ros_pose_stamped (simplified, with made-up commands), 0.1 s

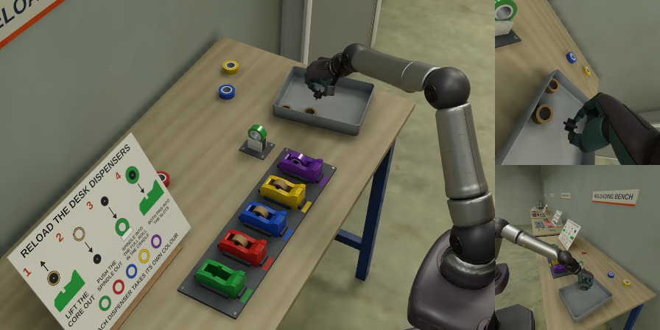R 630 -359 63, 2 -30 -95, 100 -3 3, 10, tips 15 30 124, 16 64 126, 6 45 65, -10 42 57, -22 41 52. Base. Camera -3 1179 1440, 35 -61 -72, -87 -50 0
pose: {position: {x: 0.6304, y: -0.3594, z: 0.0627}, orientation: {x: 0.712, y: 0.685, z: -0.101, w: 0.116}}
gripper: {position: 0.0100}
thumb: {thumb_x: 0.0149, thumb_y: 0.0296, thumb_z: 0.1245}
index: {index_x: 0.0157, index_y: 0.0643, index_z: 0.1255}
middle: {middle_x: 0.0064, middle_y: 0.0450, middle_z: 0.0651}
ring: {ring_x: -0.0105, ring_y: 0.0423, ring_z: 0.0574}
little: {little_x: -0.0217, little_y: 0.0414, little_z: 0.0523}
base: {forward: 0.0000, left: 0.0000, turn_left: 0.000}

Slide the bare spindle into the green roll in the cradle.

pose: {position: {x: 0.6317, y: -0.3563, z: 0.0747}, orientation: {x: 0.712, y: 0.685, z: -0.101, w: 0.116}}
gripper: {position: 0.0000}
thumb: {thumb_x: 0.0158, thumb_y: 0.0372, thumb_z: 0.1226}
index: {index_x: 0.0166, index_y: 0.0564, index_z: 0.1235}
middle: {middle_x: 0.0063, middle_y: 0.0447, middle_z: 0.0654}
ring: {ring_x: -0.0107, ring_y: 0.0425, ring_z: 0.0570}
little: {little_x: -0.0213, little_y: 0.0414, little_z: 0.0523}
